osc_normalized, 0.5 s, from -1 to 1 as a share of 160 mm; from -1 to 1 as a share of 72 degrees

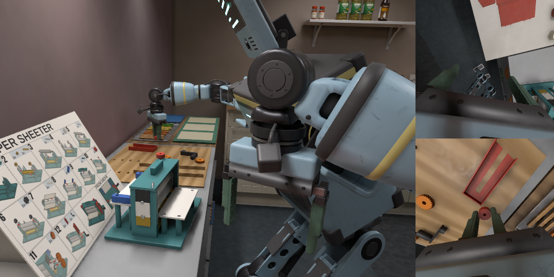R 403 -681 73, 0 0 -100, 43 -90 0, 26. L 329 418 240, 0 0 -100, 70 -71 -1, 110. Base. Camera 506 747 471, -24 -93 -27, -97 24 3

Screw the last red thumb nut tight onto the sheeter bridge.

[0.067, 0.680, 0.221, 0.002, 0.004, 0.267, 0.63, 0.000, 0.000, 0.000, 0.000, 0.000, 0.000, -1.00, 0.000, 0.000, 0.000]
